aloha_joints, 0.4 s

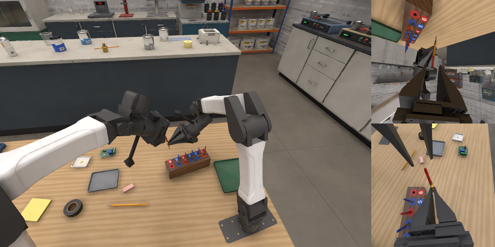R joints 5 24 98 60 37 77, 397 -111 976, -8 79 -60, 97 21 14, 5. L joints 48 12 89 30 82 -14, 374 -71 1034, 39 -66 -64, 89 44 10, 28. Camera -80 -26 1503, 72 -23 -66, -31 -95 0
[0.840, 0.218, 1.545, 0.518, 1.426, -0.251, 0.38, 0.079, 0.411, 1.716, 1.047, 0.649, 1.351, 0.07]

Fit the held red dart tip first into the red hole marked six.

[0.853, 0.300, 1.511, 0.473, 1.437, -0.243, 0.38, 0.079, 0.411, 1.716, 1.046, 0.648, 1.351, 0.00]
